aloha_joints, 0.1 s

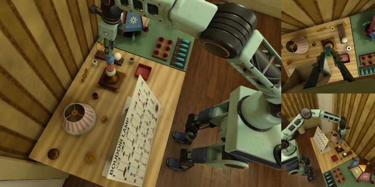R joints -10 54 -36 65 33 65 -26, 676 -93 279, 9 1 -100, 0 -100 -1, 29. Torso joints 444. Base. Camera 457 373 929, 3 -43 -90, -95 -30 11
[-0.172, 0.938, -0.632, 1.138, 0.579, 1.141, -0.454, 0.21, 0.444, 0.000, 0.000, 0.000]

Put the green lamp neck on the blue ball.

[-0.172, 0.955, -0.621, 1.157, 0.586, 1.104, -0.460, 0.17, 0.444, 0.000, 0.000, 0.000]
